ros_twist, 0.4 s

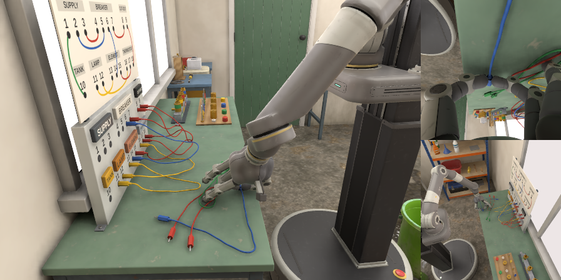R 505 256 16, 15 -50 -85, 99 9 12, 5, tips 0 -17 160, 30 101 173, 0 11 160, -30 95 176. Camera 623 925 479, -5 -91 -41, -100 8 -4

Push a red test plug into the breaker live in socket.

twist: {linear: {x: 0.002, y: -0.002, z: 0.000}, angular: {x: 0.00, y: 0.00, z: 0.00}}
gripper: {position: 0.024}
thumb: {thumb_x: 0.000, thumb_y: -0.067, thumb_z: 0.030}
index: {index_x: 0.000, index_y: 0.065, index_z: -0.042}
middle: {middle_x: 0.000, middle_y: 0.095, middle_z: 0.047}
ring: {ring_x: 0.000, ring_y: 0.061, ring_z: -0.041}
